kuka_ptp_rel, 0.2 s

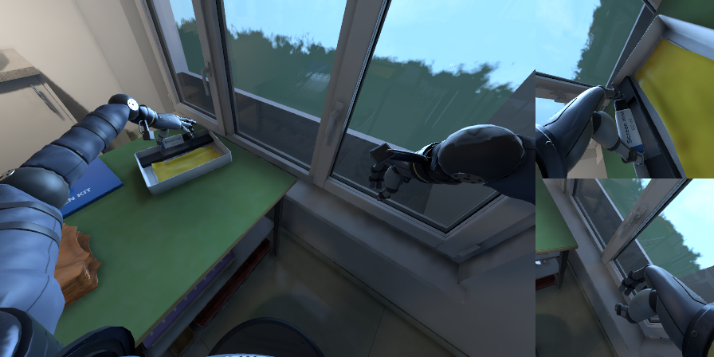R joints 99 63 -88 133 65 -82 72, 460 -211 153, 0 0 -100, 100 0 0, 22, tips 15 28 124, 23 66 125, 6 66 126, -10 40 66, -22 39 59. L joints 73 50 -64 51 91 -55 -58, 710 458 57, 24 24 -94, -71 70 0, 96, tips 15 19 118, 22 -107 124, 4 -111 123, -18 -144 99, -35 -115 94. Torso joints 530. Base. Camera 129 11 502, 68 10 -72, 14 -99 0

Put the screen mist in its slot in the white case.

R: PTP_REL {A1 0.04, A2 0.13, A3 0.04, A4 0.15, A5 0.02, A6 -0.01, A7 0.02}
R: GRIP(22.7)
L: PTP_REL {A1 -1.53, A2 -0.32, A3 0.36, A4 -0.42, A5 0.14, A6 1.31, A7 -0.75}
L: GRIP(84.6)
L: SET_thumb({thumb_x -0.6, thumb_y 1.1, thumb_z -0.4})
L: SET_little({little_x -0.5, little_y -1.4, little_z -2.1})
